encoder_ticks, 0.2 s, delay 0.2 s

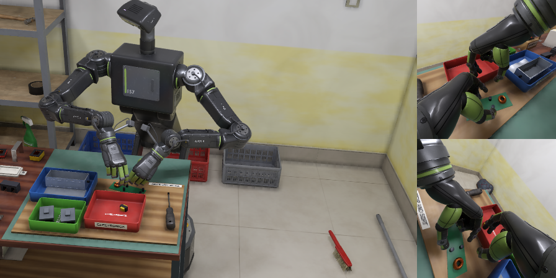R joints 73 15 -73 89 56 -66 27, 532 68 92, 4 2 -100, 72 70 4, 42, tips 15 18 125, 24 78 126, 6 74 125, -10 40 66, -21 39 60. L joints 47 50 -57 116 51 -51 67, 480 87 57, -5 -57 -82, -100 8 0, 27, tips 15 -18 125, 15 -77 126, 6 -44 74, -10 -40 66, -22 -39 60. Torso joints 407. Base. Camera 1926 640 1165, -85 -15 -51, -22 97 7
2884,2224,1214,3063,2682,1297,2360,42,15,18,125,24,78,126,6,74,125,-10,40,66,-21,39,60,2585,2612,1394,3364,2631,1466,2816,27,15,-18,125,15,-77,126,6,-44,74,-10,-40,66,-22,-39,60,407,0,0,2048

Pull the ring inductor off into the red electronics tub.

2854,2280,1222,3207,2619,1198,2619,29,15,25,124,24,71,125,6,70,125,-10,40,66,-21,39,60,2586,2589,1386,3348,2621,1464,2808,27,15,-18,125,15,-77,125,6,-43,75,-11,-40,66,-21,-39,60,408,0,0,2048
